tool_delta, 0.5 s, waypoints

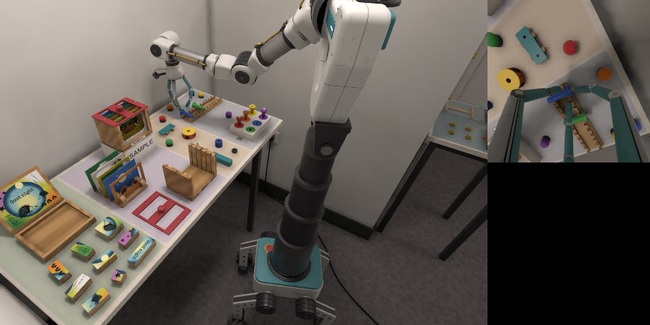R -263 739 1181, 9 99 -6, 7 6 100, 36, tips 0 -24 199, 21 12 200, -21 13 199. Base. Camera 1595, 3 68 74, 100 -4 0

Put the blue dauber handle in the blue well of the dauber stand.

R505504528500500500501i500500500m500500500 B500500500
